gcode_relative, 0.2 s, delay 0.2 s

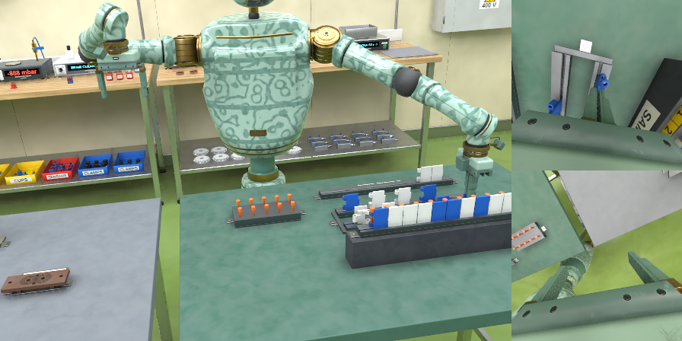R 382 -370 1240, 0 0 -100, 0 -100 0, 110. L 457 628 925, 0 0 -100, 98 20 0, 3. Camera 1748 113 1590, -91 -7 -41, -6 100 -6

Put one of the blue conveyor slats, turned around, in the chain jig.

T2 G91 G1 X-0.9 Y-0.9 Z29.2 A-0.1 B0.3 C-6.0 S0.0
